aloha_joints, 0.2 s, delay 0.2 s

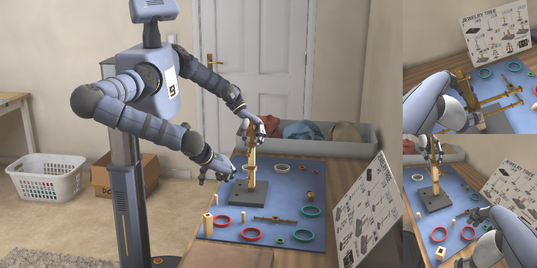R joints 37 99 -61 112 135 -44 -41, 365 -368 256, -23 31 -92, 81 59 0, 70, tips 15 4 124, 24 87 125, 6 90 125, -10 40 66, -21 39 60. L joints 46 32 -69 129 23 -84 92, 436 0 241, 0 -41 -91, -100 -5 2, 27, tips 15 -25 125, 24 -66 126, 6 -68 125, -10 -43 56, -22 -42 51. Torso joints 820. Base. Camera 654 -1616 892, -24 91 -35, 97 24 -4
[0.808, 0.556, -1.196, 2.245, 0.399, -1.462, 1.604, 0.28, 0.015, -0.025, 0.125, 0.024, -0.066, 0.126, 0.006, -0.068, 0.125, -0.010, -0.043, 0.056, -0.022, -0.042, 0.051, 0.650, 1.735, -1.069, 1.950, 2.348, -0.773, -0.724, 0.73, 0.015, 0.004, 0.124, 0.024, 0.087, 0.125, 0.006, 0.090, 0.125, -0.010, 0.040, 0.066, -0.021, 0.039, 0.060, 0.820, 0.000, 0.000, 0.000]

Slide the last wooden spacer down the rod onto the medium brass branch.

[0.829, 0.627, -1.140, 2.293, 0.481, -1.459, 1.574, 0.39, 0.015, -0.020, 0.125, 0.024, -0.074, 0.126, 0.006, -0.073, 0.125, -0.010, -0.041, 0.062, -0.021, -0.040, 0.056, 0.564, 1.541, -1.184, 1.758, 2.466, -0.780, -0.934, 0.45, 0.015, 0.019, 0.124, 0.024, 0.075, 0.125, 0.006, 0.077, 0.125, -0.010, 0.041, 0.066, -0.021, 0.039, 0.059, 0.820, 0.000, 0.000, 0.000]
